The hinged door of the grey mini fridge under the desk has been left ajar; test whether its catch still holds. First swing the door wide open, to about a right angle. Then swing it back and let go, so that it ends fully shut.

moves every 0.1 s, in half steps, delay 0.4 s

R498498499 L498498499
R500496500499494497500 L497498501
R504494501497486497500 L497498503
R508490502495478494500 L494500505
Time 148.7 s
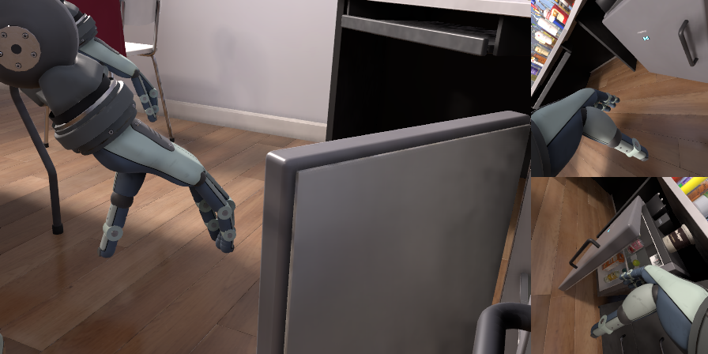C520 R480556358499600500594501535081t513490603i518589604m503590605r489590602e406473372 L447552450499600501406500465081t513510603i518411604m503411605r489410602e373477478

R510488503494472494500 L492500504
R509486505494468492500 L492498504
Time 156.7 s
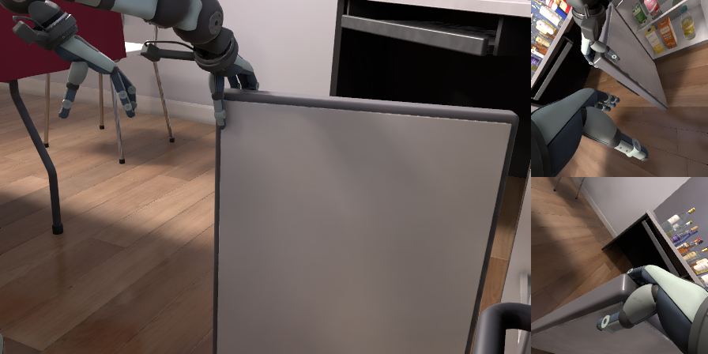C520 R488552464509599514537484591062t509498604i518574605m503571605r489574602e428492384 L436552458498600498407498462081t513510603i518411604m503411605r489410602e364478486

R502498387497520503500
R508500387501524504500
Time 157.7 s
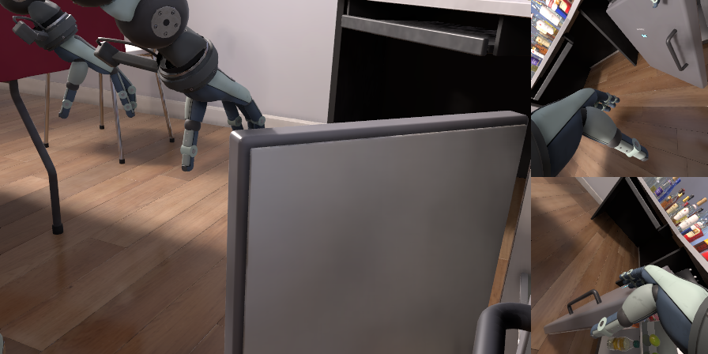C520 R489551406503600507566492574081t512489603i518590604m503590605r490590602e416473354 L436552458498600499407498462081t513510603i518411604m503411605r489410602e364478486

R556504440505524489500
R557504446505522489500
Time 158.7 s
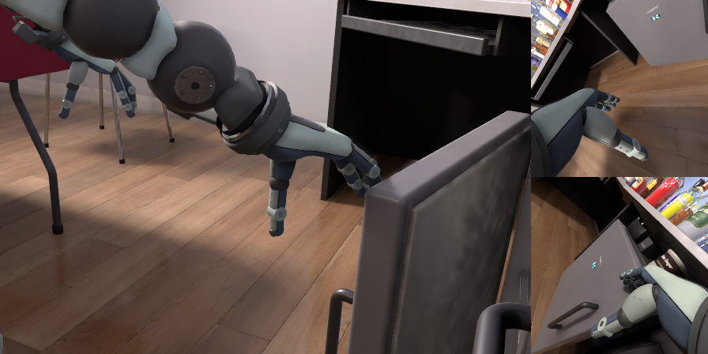C520 R518554373524596512589474538081t512489603i518589604m503590605r490590602e425478343 L437552458498600499407498462081t513510603i518411604m503411605r489410602e364478486

R531502489499510491500
R528502492498510493500
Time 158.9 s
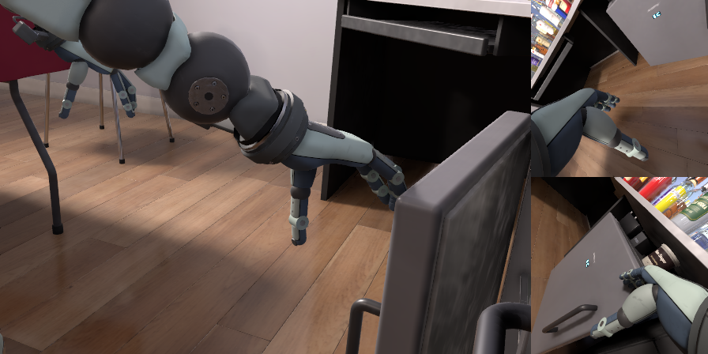C520 R523554370529595510590470533081t512489603i518589604m503590605r490590602e428480344 L437552458498600499407498462081t513510603i518411604m503411605r489410602e364478486

R521500494497508495500
R516500495497506495500
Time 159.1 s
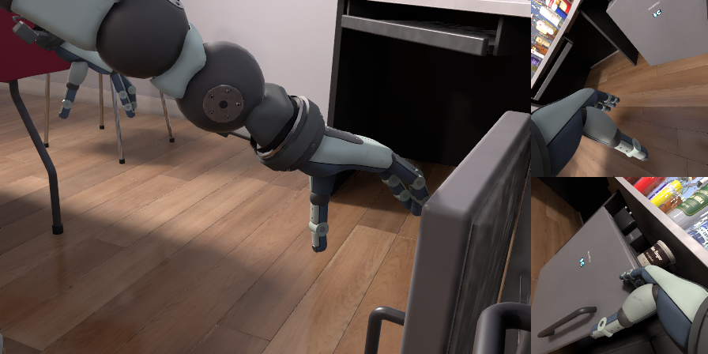C520 R528555368532594508590467529081t512489603i518589604m503590605r490590602e430482345 L437552458498600499407498462081t513510603i518411604m503411605r489410602e364478486

hold
R502498501
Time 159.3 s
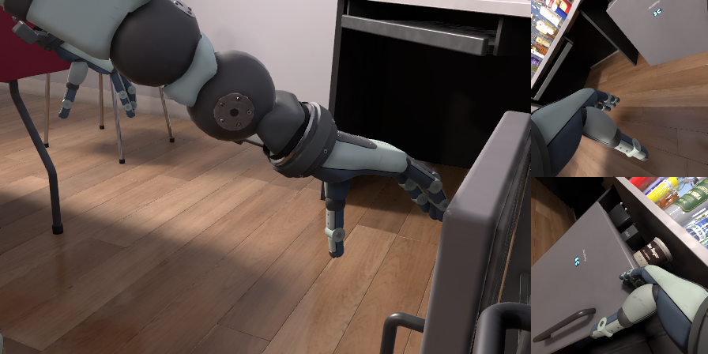C520 R532555367536593506590464525081t512489603i518589604m503590605r490590602e432483346 L437552458498600499407498462081t513510603i518411604m503411605r489410602e364478486

hold
hold
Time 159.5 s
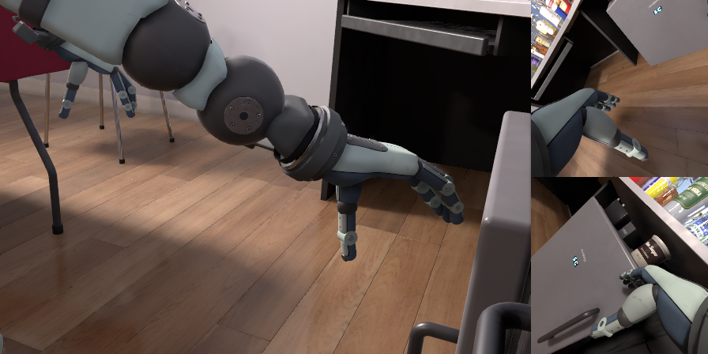C520 R534555366537593504590463523081t512489603i518589604m503590605r490590602e433484348 L437552458498600499407498462081t513510603i518411604m503411605r489410602e364478486

R479496508
R457494518
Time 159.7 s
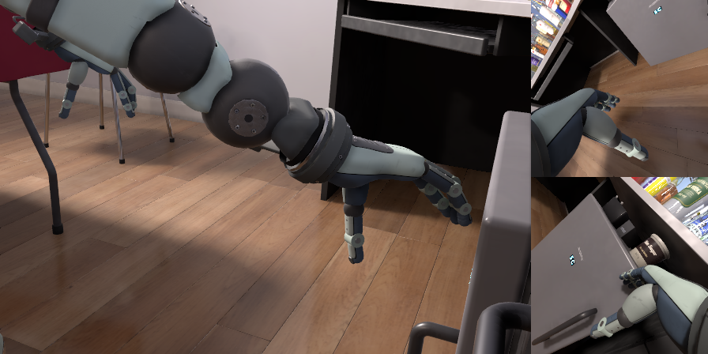C520 R535555366539592503590462522081t512489603i518589604m503590605r490590602e434485348 L437552458498600499407498462081t513510603i518411604m503411605r489410602e364478486

R435488528
R422488534
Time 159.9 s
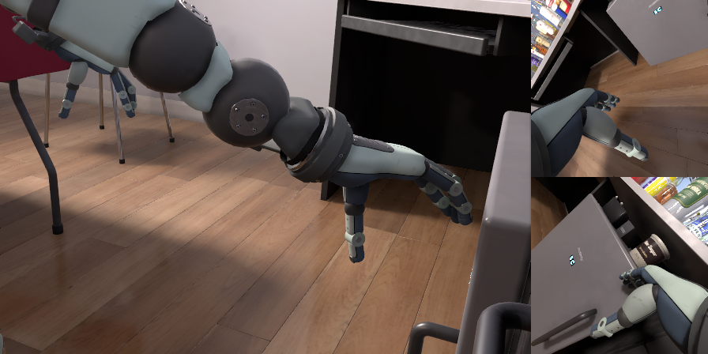C520 R536555366539592503590461522081t512489603i518589604m503590605r490590602e434485348 L437552458498600499407498462081t513510603i518411604m503411605r489410602e364478486

R417488539
R419488538
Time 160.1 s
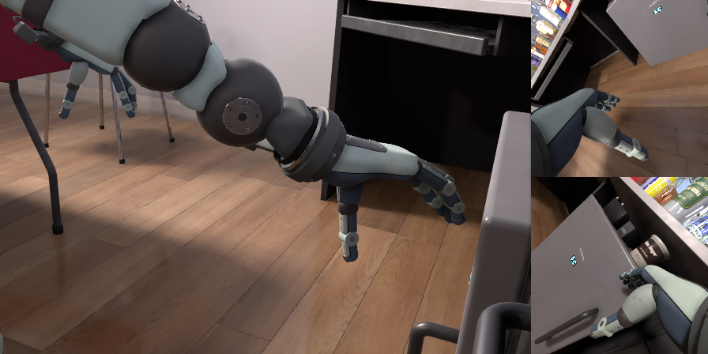C520 R533555367539592503590462522081t512489603i518589604m503590605r490590602e433484348 L437552458498600499407498462081t513510603i518411604m503411605r489410602e364478486

R432490529
R450492520
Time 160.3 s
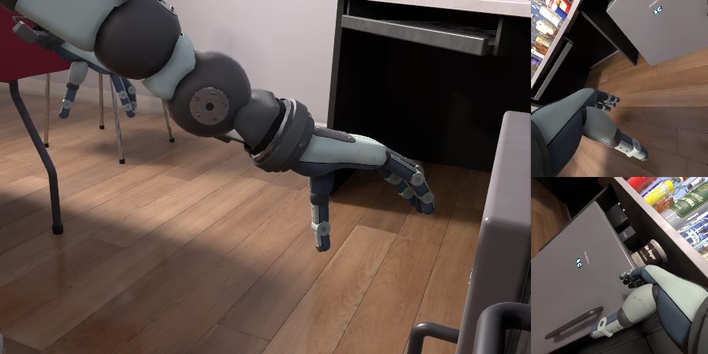C520 R526554370539592503590461522081t512489603i518589604m503590605r490590602e429481350 L437552458498600499407498462081t513510603i518411604m503411605r489410602e364478486

R471496512
hold
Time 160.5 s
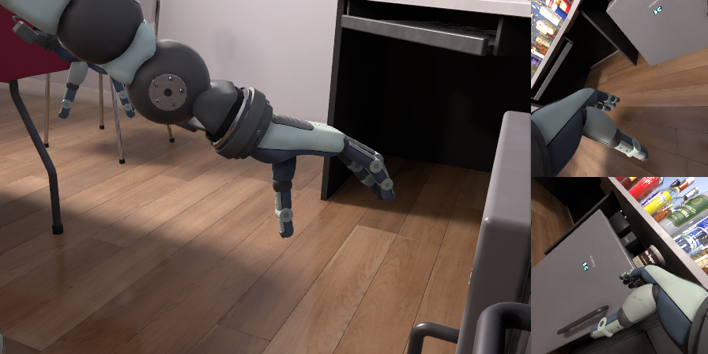C520 R517553374539592503589461522081t512489603i518589604m503590605r490590602e423476352 L436552458498600499407498462081t513510603i518411604m503411605r489410602e364478486

hold
hold
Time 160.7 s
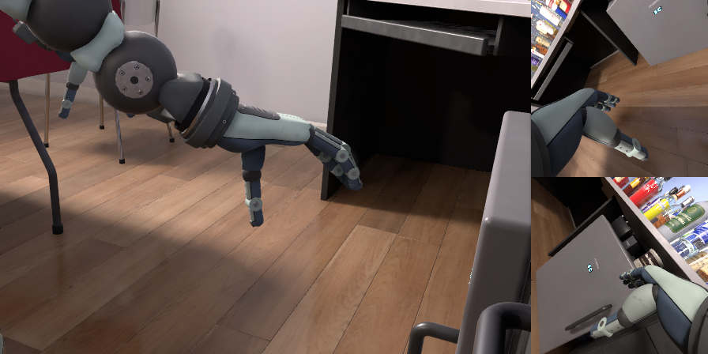C520 R510552377539592503589461522081t512489603i518589604m503590605r490590602e417473354 L436552458498600499407498462081t513510603i518411604m503411605r489410602e364478486

hold
hold
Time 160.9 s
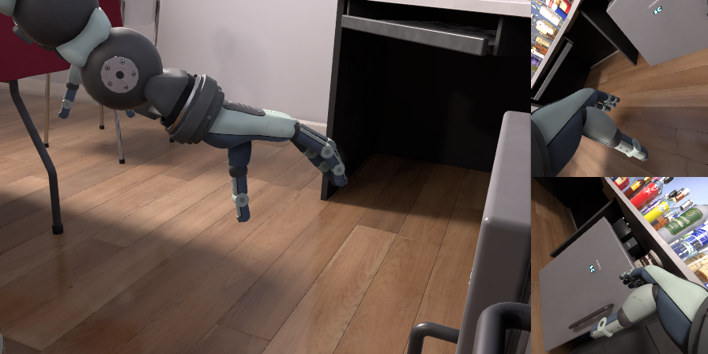C520 R508551378539592503589461522081t512489603i518589604m503590605r490590602e415472355 L436552458498600499407498462081t513510603i518411604m503411605r489410602e364478486

R501500498
hold
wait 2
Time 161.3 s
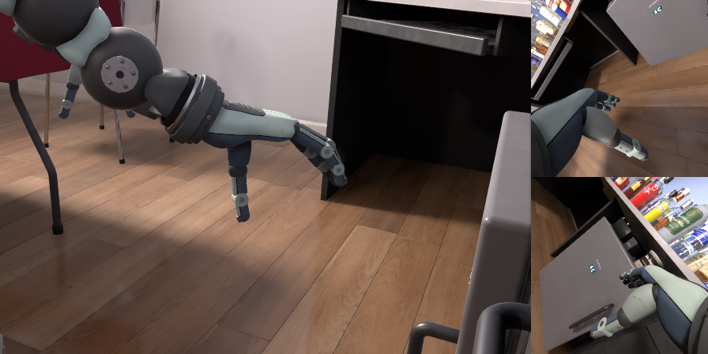C520 R508552378539592503590461522081t512489603i518589604m503590605r490590602e415472355 L437552458498600499407498462081t513510603i518411604m503411605r489410602e364478486

hold
hold
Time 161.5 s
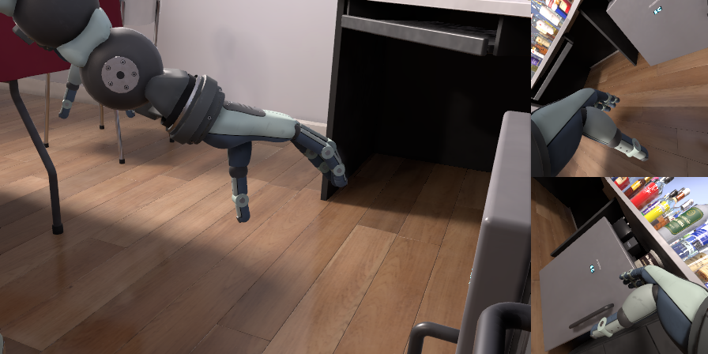C520 R508552378539592503590461522081t512489603i518589604m503590605r490590602e415472355 L436552458498600499407498462081t513510603i518411604m503411605r489410602e364478486

hold
hold
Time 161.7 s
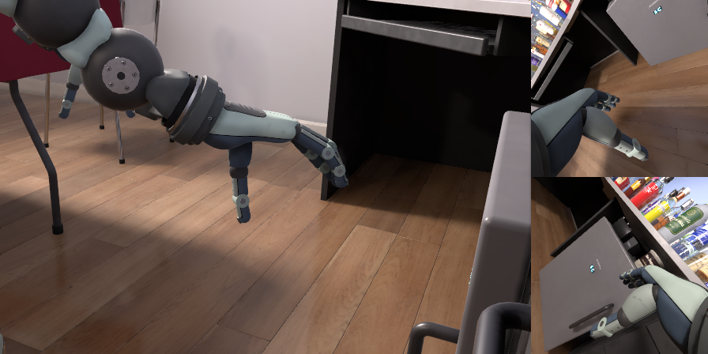C520 R508552378539592503590461522081t512489603i518589604m503590605r490590602e415472355 L436552458498600499407498462081t513510603i518411604m503411605r489410602e364478486

hold
hold
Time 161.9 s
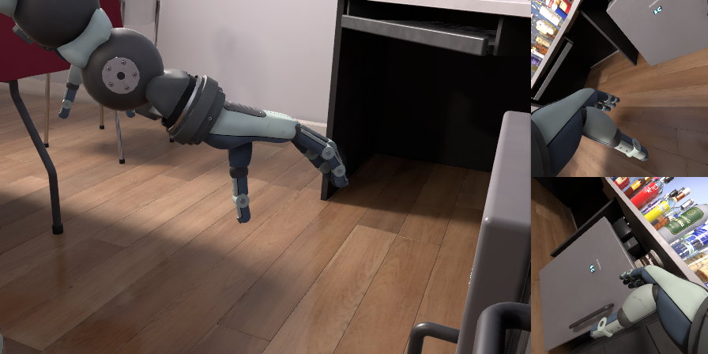C520 R508552378539592503590461522081t512489603i518589604m503590605r490590602e415472355 L436552458498600499407498462081t513510603i518411604m503411605r489410602e364478486

hold
hold
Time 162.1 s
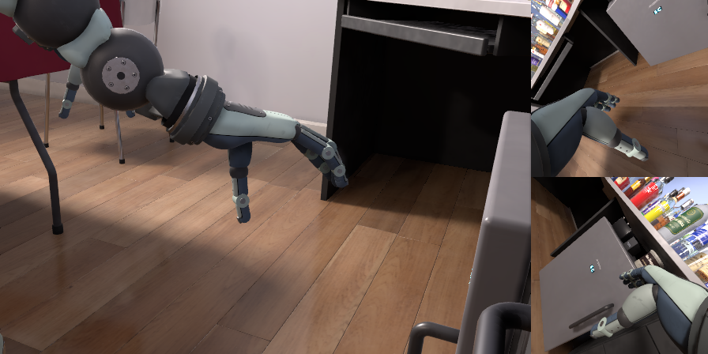C520 R508552378539592503590461522081t512489603i518589604m503590605r490590602e415472355 L436552458498600499407498462081t513510603i518411604m503411605r489410602e364478486

hold
hold
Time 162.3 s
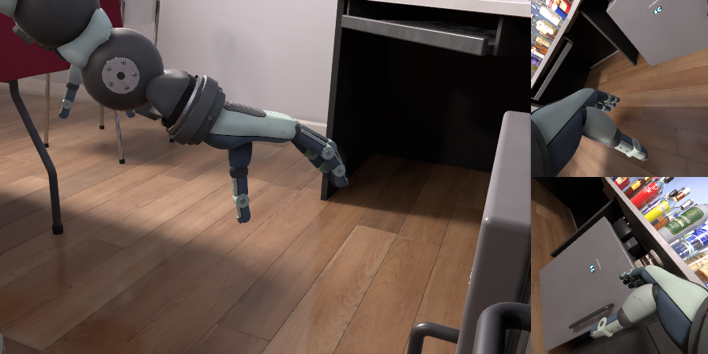C520 R508552378539592503590461522081t512489603i518589604m503590605r490590602e415472355 L436552458498600499407498462081t513510603i518411604m503411605r489410602e364478486

done
